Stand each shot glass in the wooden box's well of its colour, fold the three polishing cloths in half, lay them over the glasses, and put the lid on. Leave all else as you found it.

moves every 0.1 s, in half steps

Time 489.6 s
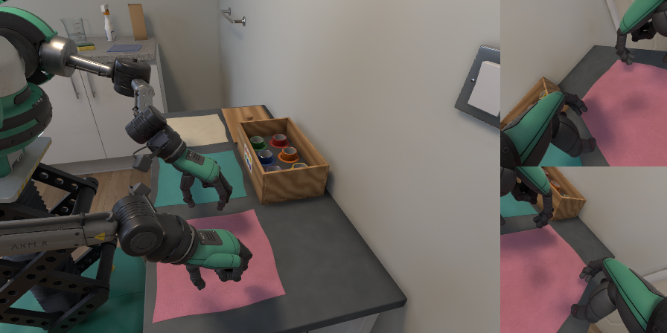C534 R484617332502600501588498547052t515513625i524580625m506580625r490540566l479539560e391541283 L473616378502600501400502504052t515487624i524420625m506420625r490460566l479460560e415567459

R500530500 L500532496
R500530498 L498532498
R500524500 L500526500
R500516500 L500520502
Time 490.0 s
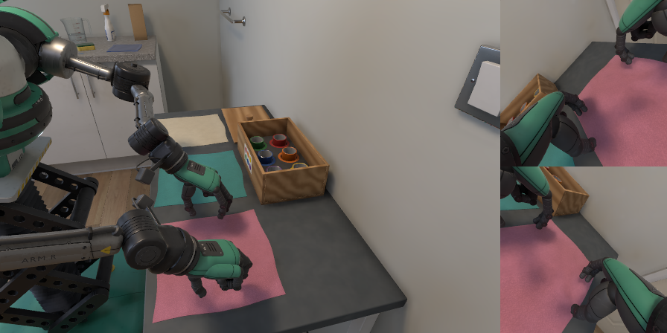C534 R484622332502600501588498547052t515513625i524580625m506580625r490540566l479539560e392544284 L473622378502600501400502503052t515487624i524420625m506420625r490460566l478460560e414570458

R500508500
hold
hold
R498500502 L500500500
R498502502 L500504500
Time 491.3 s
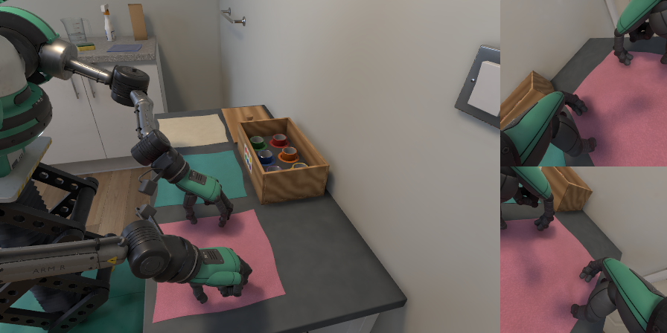C534 R484628333502600501588498547052t515513625i524580625m506580625r490540566l479539560e393548284 L473628377502600500400502504052t515487624i524420625m506420625r490460566l479460560e413573457

R500506500 L498506500
R498506500 L498506502
R498504500 L500506502
R500504500 L500506500
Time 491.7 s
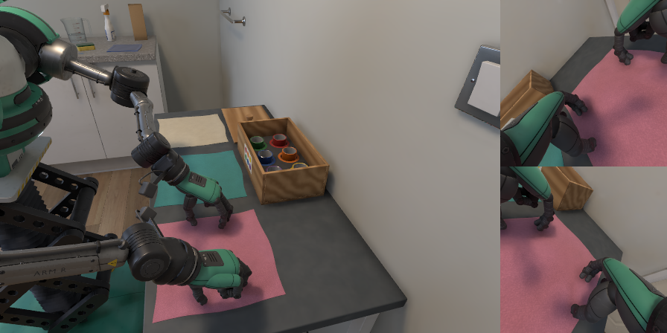C534 R484629332502600501588498547052t515513625i524580625m506580625r490540566l479539560e393549284 L473629378502600500400502504052t515487624i524420625m506420625r490460566l478460560e413573457

R500504500 L500504500
R500504500 L500504500
hold
hold
Rt500506500i500495500m500495500 Lt500495500i500505500m500505500
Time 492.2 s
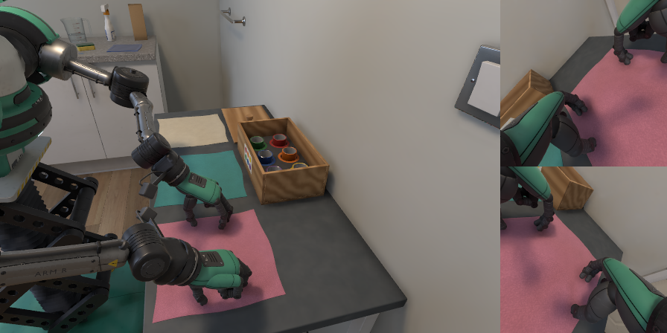C534 R484629332502600500588498547052t515513624i524580625m506580625r490540566l479539560e393549284 L473630378502600500400502504051t515487624i524420625m506420625r490460566l478460560e413574457

R500504500500502500500
Ri500495500m500495500 Li500505500
R500504500500500500500i500495500m500495500 Lt501495500i500505500m500505500
Ri500495500m500495500 Lt501495500i500505500
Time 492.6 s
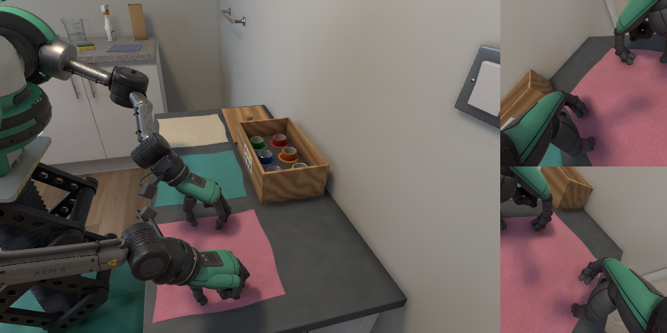C534 R484629332501600500588499547043t514515625i524573625m506573625r490540566l479539560e393549284 L473630377501600500400501504043t514485624i524427625m506427625r490460566l478460560e413574457

Rt501505500i500495500m500495500 Li500505500m500504500
Rt501506500i500495500m500495500 Lt501494500i500505500m500504500
Ri500495500m500495500 Li500505500m500504500
Rt501507500i500495500m500495500 Li500505500m500504500
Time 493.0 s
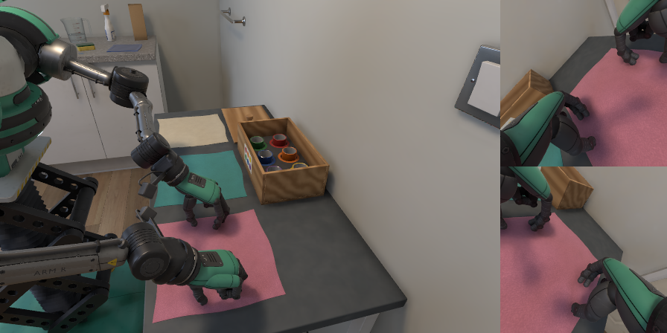C534 R484629332501600500588499547037t514515625i524567625m506567625r490540566l479539560e393549284 L473630377501600500400501504037t514485625i524433625m506432625r490460566l479460560e413574457

Rt501502500i500495500m500495500 Lt501499500i500505500m500504500
R504504502i500495500m500495500 Li500505500m500504500
Ri500495500m500495500 Li500505500m500504500
Ri500495500m500495500 Li500505500m500504500
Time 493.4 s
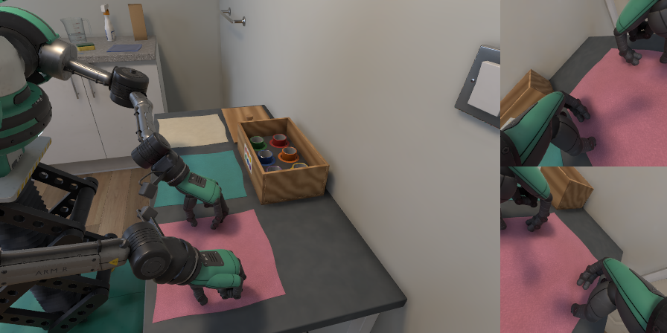C534 R484629332501600500588499547032t515514625i524561626m506561625r490540566l479539560e393550284 L473630377501600500400501504033t515486625i524439625m506436625r490460566l478460560e413574457

Ri500495500m500495500 Li500505500m500504500
Ri500494500m500495500 Li500505500m500504500
Ri500494500m500494500 Li500505500m500505500
Ri500494500m500494500 Li500506500m500505500
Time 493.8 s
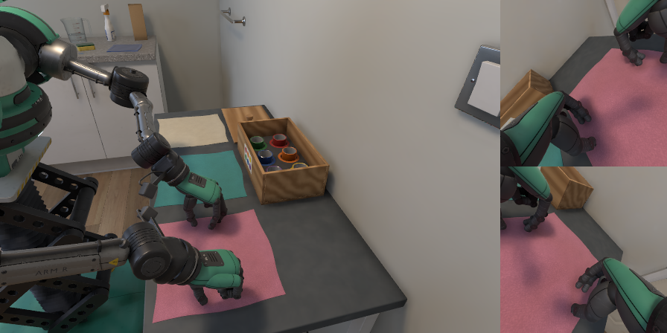C534 R484629332501600500588499547025t515514625i524554626m506554626r490540566l479539560e393550284 L473630377501600500400501504027t515486625i524445626m506442625r490460566l479460560e413574457

Ri500494500m500494500 Li500506500m500505500
Ri500494499m500494500 Li500506499m500505500
Rt500508499i499497499m500498499 Li500506498m500505500
Rt501518498i498495498m499494497r500500499l500500499 Li500504499m500505500
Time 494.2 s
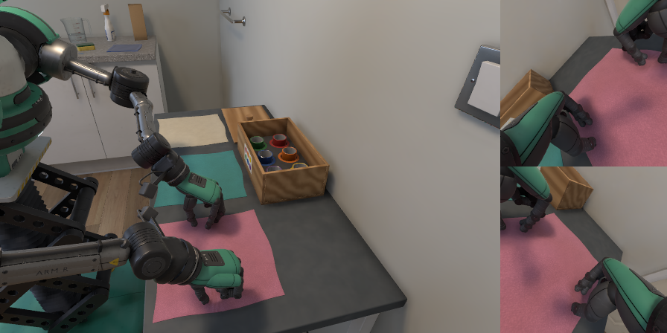C534 R484629332502600500588499547017t515516625i523547625m507550626r490540566l479539560e393550284 L473630378501600500400501504020t515486625i524453624m506448625r490460566l478460560e413574457

Rt502525495i497492497m499491495r500500497l501500497 Lm500505500
Rt502530493i497491496m499489494 Lm500505500
Rt502522494m499491496r500500497 Lt501484498i499502499m500503498r500500499l500500499
Ri498493497r500500497l501500497 Lt502474495i497507497m499507495r500500497l500500497
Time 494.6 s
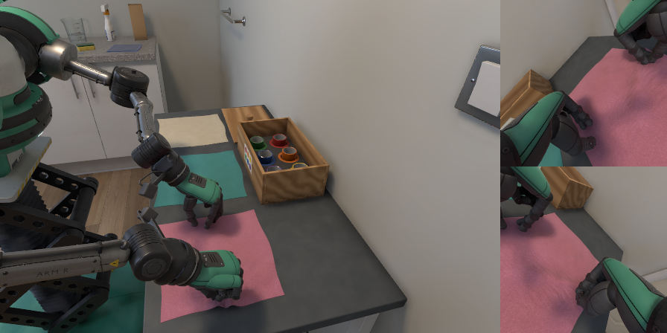C534 R484630332502600500588498547000t515535622i521543623m505540621r490540563l479539557e393550284 L473630377501600500400501504011t515480624i523455624m506453624r490460566l478460560e413574457

Lt503467493i496509496m499509494l501500497
R500500500t502516494r500500497 Lt502478494i497508496r500500497
Rr500500497l500500498 Lt499504502i502497501m501495504r500500502l500501502
Rl500500498 Lt500501503m502495505
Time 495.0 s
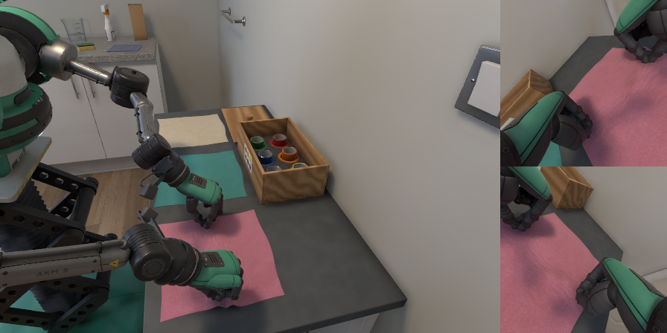C534 R484630332502600500588498547000t515535622i519544623m505540622r490540559l479539554e393550284 L473630378502600500400502504000t515466623i523455624m504456623r490460564l479461558e413574457

Rr500501497l500501498 Lt500499502l500500502
Lt500497501
Rl500501499 Lt500495500
R500498500r499501499l500501499 L500498500t500495500
R500494500 L500494500t500494500
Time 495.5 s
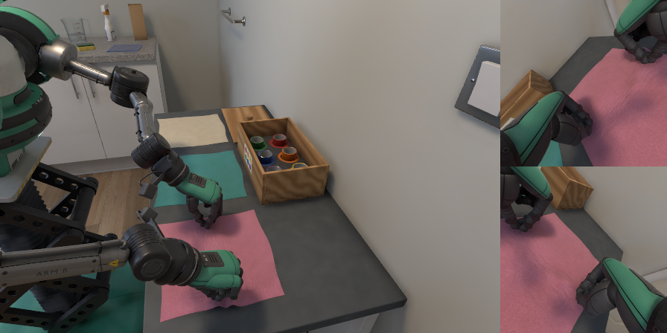C534 R484630332502600500588498547000t515535622i519544623m505540622r490541557l479540552e393550284 L473630377502600500400502504000t515463625i524453624m506454626r490460566l479461559e413574457

R500488500r499501499l500501499 L502490500t500494500i500498501
R500480500500500502500r500502499 L500482502500500502500t500493500
R500478500 L500480502t500492499m500501499
R502482500l500501500 L500484500498500502500t500492499i499502500
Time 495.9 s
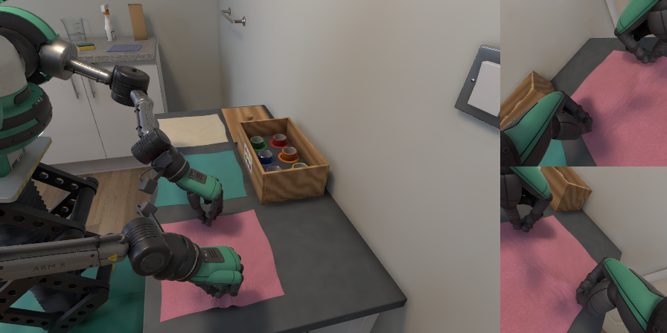C534 R484626332501600500588499547000t515535622i519544623m505540622r490543556l478541551e393548284 L473627378501600501400501504000t516460626i524450626m506452627r490460566l479461559e413572457

R500490500500500502500i502495497m500500498 L500490500t499497499i499500500m500498499
hold
Ri501494497
Rt501507498i500497499m500501500r500501498l500501499 Lt500498499
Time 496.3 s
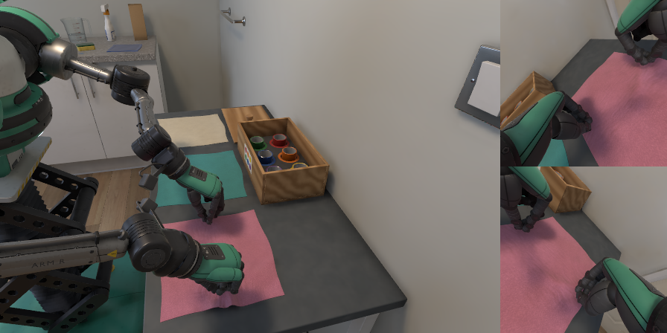C534 R484625332500600500588500547000t516538622i523546624m505543622r490543556l478542551e393547284 L473625378500600500400500504000t515459625i524449626m507449626r490460566l479461559e414572457

R500500500t500498501i500501500m501504502l500501498 Lm500501499
Rt499494502i501503501m501505503r500500499l500499500 Lt500497499
Rr500499503l501498502
Rt500497501i500501501m500502501r500498504l501498504 Lt499502500i501495501m500498500
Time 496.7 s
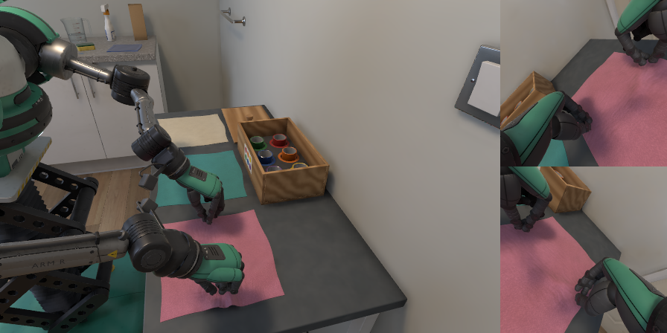C534 R484625332500600500588500547001t515533623i524549625m506548624r490543556l478541551e393548284 L473625378500600500400500504000t515458625i524449626m507449626r490460566l479461559e414572457

Rr500499504 Lt499517503i503479504m501487503r500502510l501501503
Rr500499503l501499503 Lt499532502i502463502m501468504r499493536l501502522
Ri500499499 Lt500546498i497456498m499455501r496461554l498480545
Lt501537496i497469497m497459497r498435543l491446543
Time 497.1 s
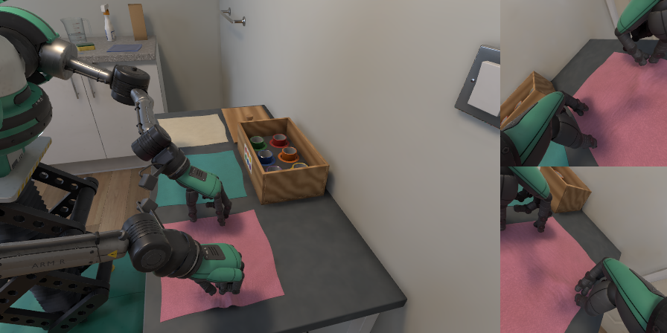C534 R484625332500600500588500547001t515532624i523547625m506548624r490541560l479540554e393548284 L473625378500600500400500504069t515495627i524410628m507412629r488441614l479455595e414572457

Lt501525496i496482497r499441520l491440522
Lt500511497i498489497m498489497l496459500
Lm499496499r500489498l501484495
Ll501493497
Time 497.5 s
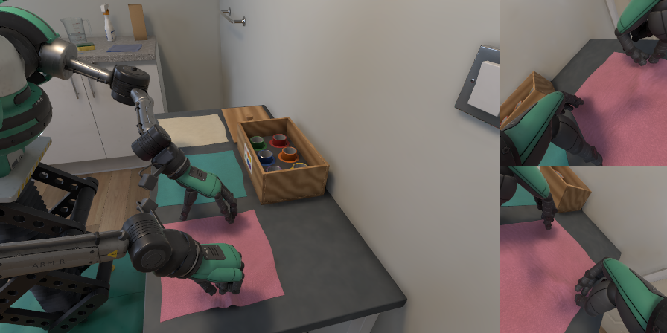C534 R484625332500600500588500547001t515532624i523548624m506548624r490541560l479540555e393548284 L473625378500600500400500504096t515511623i521396625m504394626r488394622l473401605e414572457

Rt500497501i501507503m500503501r500500501 Ll500494497
Rt500485503i502519505m501511504r500496511l501498504 Lr500499500l499495497
Rt499471502i501542503m500532505r499502537l502496523
Rt500465500i499543499m499550501r496537559l499514546
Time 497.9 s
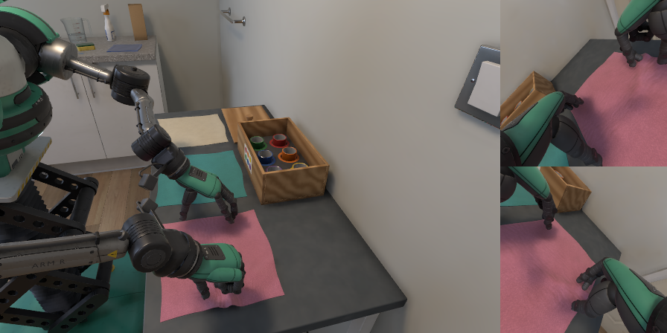C534 R484625332500600500588500547046t515512627i525578630m507569629r491537585l481535569e393548284 L473625378500600500400500504096t515512623i521396625m504394626r487393622l472398603e414572457

Rt500470497i497533497m497540499r496561550l492549548
Ri496516496r498557524l491567524
Rt500492498i497511497m499512497l494549503
Rr501515498l499521494
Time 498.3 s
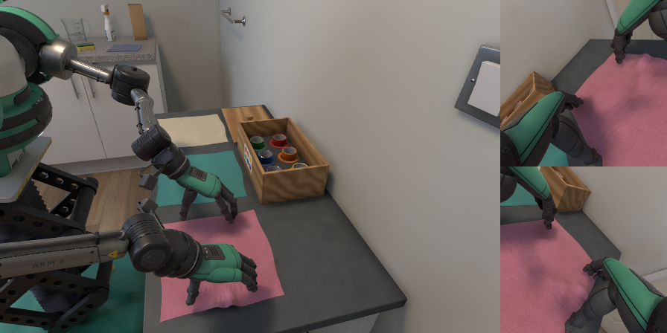C534 R484625332500600500588500547096t515490624i521601625m504602627r487598623l472597606e393548284 L473625378500600500400500504096t515512623i521396625m504394626r487393622l472398603e414572457

Rr500509498l501505497
Rt500499500r500506499l500504498
Rl500502499
hold
Rl500501499
Rl500502499
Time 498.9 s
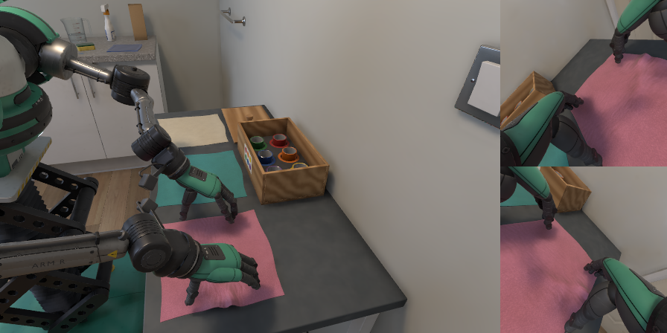C534 R484625332500600500588500547096t515488623i521606624m504607625r487607622l472603602e393548284 L473625378500600500400500504096t515512623i521396625m504394626r487393622l472398603e414572457

hold
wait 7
R500500500 L500500500500498500500
R500504500500502500500 L500502500
R502508502500504498500 L500508500502496500500
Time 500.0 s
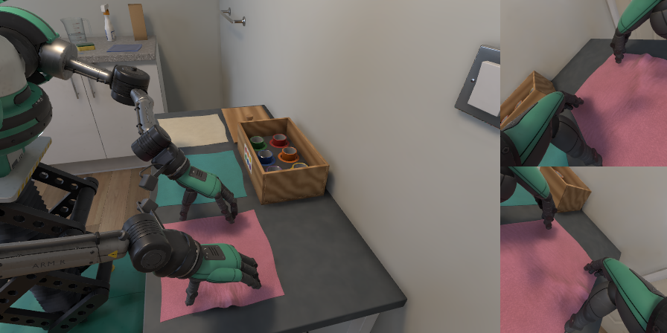C534 R484625332500600500589500546096t515488623i521606624m504607625r487607622l472605602e393548284 L473626378500600500400500503096t515512623i521396625m504394626r487393622l472397603e413572457

R504510502500506498500 L502512500502494500500
R504510502500506500500 L502512498500492500500
R504510500500506500500 L500510498500492500500
R502508502 L500508500
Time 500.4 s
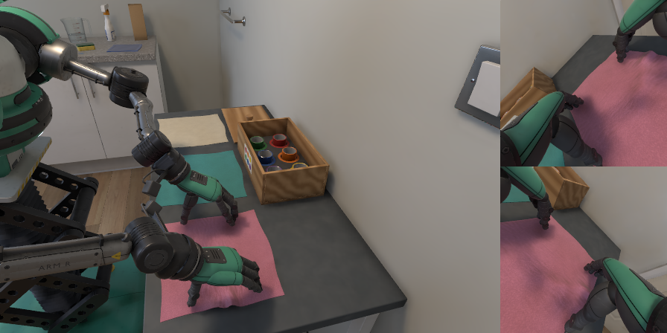C534 R485628333501600500590499543096t515488623i521606624m504607625r487607622l472605602e394550284 L474628377500600500400500498096t515512623i521396625m504394626r487393622l472397603e413573455

R500508502 L500506502
R500506500 L500506500
R500506500 L500506500
R500504500 L500504500
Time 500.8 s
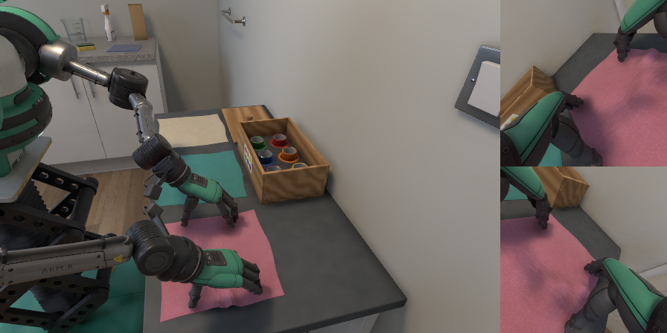C534 R485629333501600500591499542096t515488623i521606624m504607625r487607622l472605602e394551284 L474630377500600500400500497096t515512623i521396625m504394626r487393622l472397603e413574454

R500504500 L500504500
hold
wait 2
Rm499500500
Rt500507501i500494501m499498500r500498500l500498501 Lt500493502i500502501m500502500r500502500l500502501
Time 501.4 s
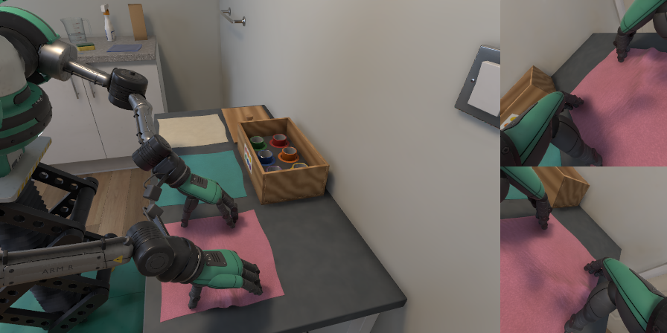C534 R485630333501600500591499542096t515488623i521606624m504606625r487607622l472605602e394551284 L474630377501600500400501497096t515512623i521396625m504394625r487393622l472397603e413574454

Rt500512501i500489501m500492500r500492500l500494503 Lt500487502i500508501m500508500r500508500l500507503
Rt500517501i500486500m500488500r500488500l500492504 Lt500484501i500512500m500512500r500512500l500510505
Rt500516501i500488500m500487500r500489500 Li500511500m500512500r500511500l500511504
Rt500515500i500488500m500487500r500489500l500496502 Lt500488500i500510499m500512500r500512500l500509502
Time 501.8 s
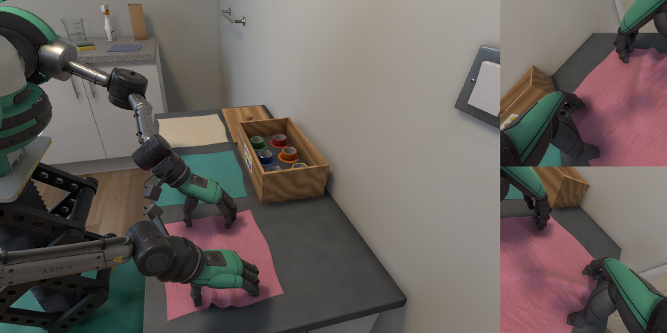C534 R485630333501600500591499542079t515500624i521590625m504598625r487595622l472597606e394551284 L474630377500600500400500497078t515499624i521408625m504402625r488404622l472408608e413574454

Rt500501500i500494500m500487500r500488500l500493503 Lt500494500i500510500m500512500r500512500l500504501
Ri500495500m500488500r500490500l500488503 Lt500492500i500505500m500512500r500510500l500504500
Rt500512500i500496500m500499500 Lt500497500i500501500m500502500r500504500l500501500
Rt501522499i500492500m500501500 Lt501488500i500504500m499500500r500502500l500502500
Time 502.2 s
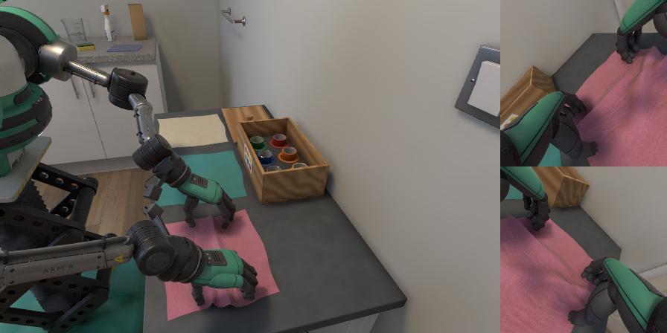C534 R485630333501600500591499542067t515502624i521583625m504586625r487583622l472585609e394552284 L474630377500600500400500497065t515493624i521416625m505412625r488416622l472415609e413574454

Rt502531497i500489499m500499500 Lt501480499i500509500m500502500l500501500
Rt502528497i500489499m500496500r500498500l500498500 Lt502474497i499513499m500505500r500502500
Ri500491499m500493500r500494500l500495500 Lt502477496i499511498m500508499r500504500l500503500
Rt500504500m500492500r500491500l500492500 Lt501488498i500508499m500509500r500508500l500507500
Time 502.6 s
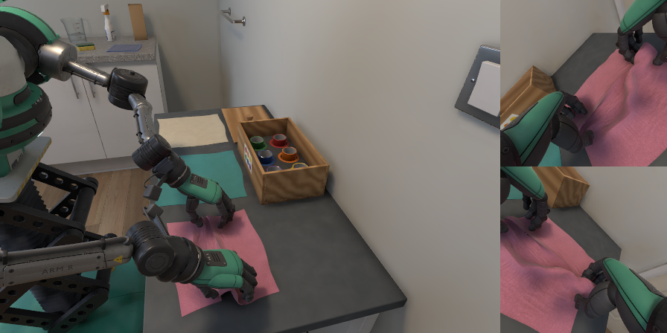C534 R485630333501600500591499542030t517533622i521571624m504584625r487581622l472582609e394552284 L474630377500600500400500497035t516470622i521427624m504414625r488418622l472416609e413574454

Rt499497501i500497500r500491500l500492500 Lt500499500r500509500l500508500
Rt499494502m500494500r500493500l501493500 Lt499505502i500501501m500506500r500507500l500507500
Rt499495502i500500501r500495500 Lt499506502m500506500r500505500l500505500
Rl500497500 Lt499503501r500503500l500504500
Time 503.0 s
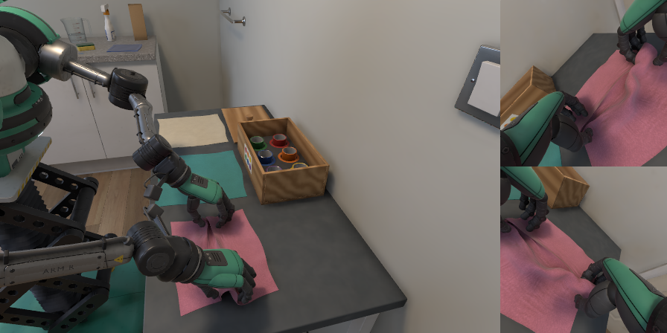C534 R486630333501600500591498542028t516530623i521568625m504580625r487571622l473573609e394551284 L474630377501600500400501497031t516471623i521431625m504418625r488428622l472425609e413574454

Rt499496501m500497500r500498500l500498500 Lt500502501r500503500
Rm500497500r500498500l500497500 Lt500503501l500502500
Rt499498501i500499500m500497500r500498500 Lt500501500i500501500
Rt500505499i500495499m500496500 Lt500494498i500505499m500507499r500501500l500501500
Rt501513496i500491498m500494499r500499500l500499500 Lt501486496i500509498m500509499
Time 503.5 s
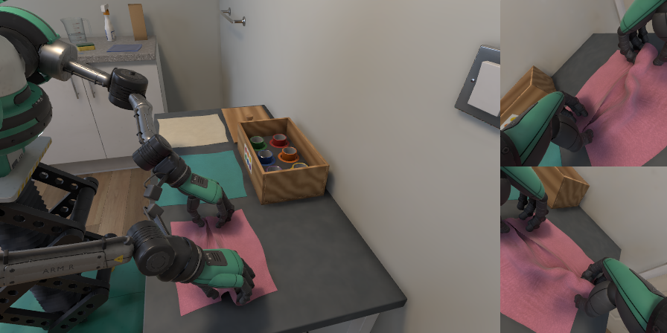C534 R485629333501600500591499542026t516531623i521567625m504576625r487568622l473570609e394551284 L474630377501600500400501497030t515471623i520432625m505420625r488431622l472428609e413574454

Rt501517494i500489497m500493498r500498500l500498500 Lt501483495i500510498m500509499l500501500
Rt501514495i500492498m500493499 Lt501486496m500508499r500502500l500502500
Ri500494499m500494500r500497500l500497500 Li500505499m500507499r500503500l500503500
Rm500495500 Lt500494499i500505499m500507499r500504500l500504500
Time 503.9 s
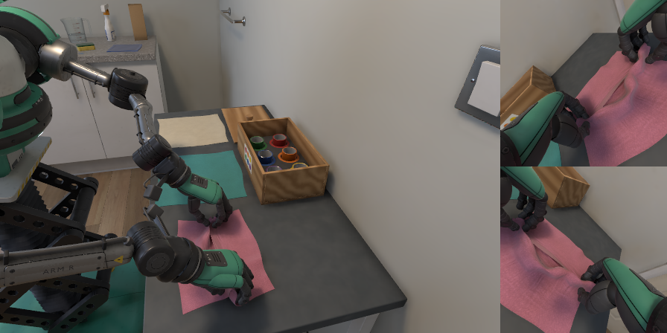C534 R485630333501600500591499542006t516544619i521559623m504571624r487566622l472567609e394552284 L474630377501600500400501497007t517456619i521440623m505429624r488432622l472430609e413574454

Rt501506498i500494498m500495499r500497500l500497500 Lt500494498i500506498m500505499r500504500l500504500
Rt501507498i500493498m500495499r500497500l500497500 Lt500494498i500507498r500504500l500504500
Lt500493498i500508498m500504500
Rt501508498m500497500r500498500l500498500 Lr500502500
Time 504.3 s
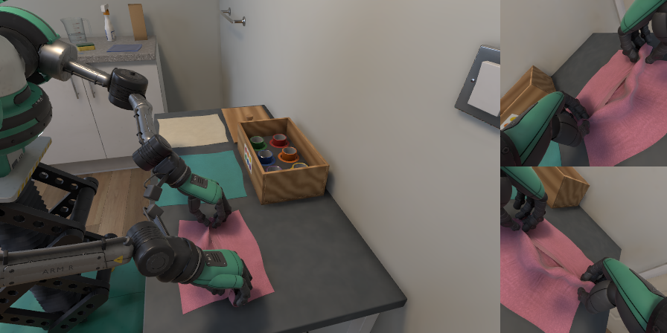C534 R485630333501600500591499542003t517544620i521559624m505565623r487562622l472564609e394551284 L474630377501600500400501497004t517455620i521440624m505432624r488437622l472435609e413574454

Ri499491498m500498500r500498500l500498500 Li499509498r500502500l501502500
Rt501508497m500498500r500498500 Lt500492497m500505499r500502500
Rt501509497i499490497m500498500r500497500l500498500 Li499510497r500502500l500502500
Rt501510496i500489497m500498500l500498500 Lt501491496i500510497r500502500l500502500
Rm500498500r500498500 Lm500505498
R500500500t501511496m500498500r500498500l500498500 L500500500t501490496i500510497
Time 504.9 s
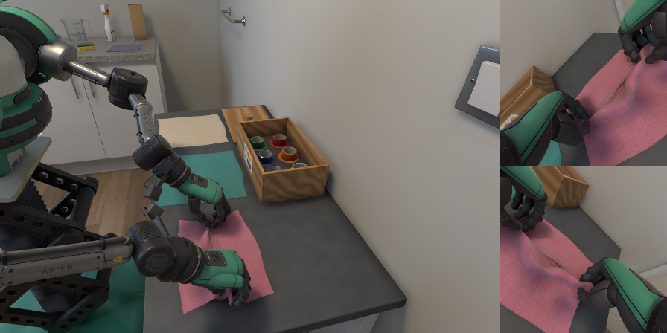C534 R485629333501600500591499542000t516545621i522558625m505561624r487559622l472560609e394551284 L474630377501600500400501497003t517456620i521441625m504434625r488440622l472438609e413574454

R498498500i499488496 L498496500r500501500l500501500
R498492500t501512495m500498499r500498500l500498500 L498490500i499511497
R500484502500502500500t501512495i499487495r500498499 L500484500m500504499
R500480502l501498500 L500480500t500490496m500504499r500501500l500501500
